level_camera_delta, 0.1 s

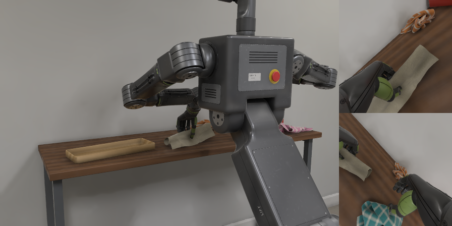R 329 238 1567, 0 100 -1, -67 1 74, 40, tips 15 19 124, 21 74 125, 4 74 125, -13 75 122, -28 77 109. L 95 337 1464, 0 100 -1, 41 -1 -91, 17, tips 16 -31 123, 21 -63 125, 4 -62 124, -13 -63 123, -28 -61 109. Base. Camera 376, 0 16 99, 100 0 0

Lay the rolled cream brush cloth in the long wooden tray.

R500500500500500500499t500500500i500500500m500500500r500500500l500500500 L498485499501499501485t499495499i500504499m500501499r500504499l500501500 B500500500
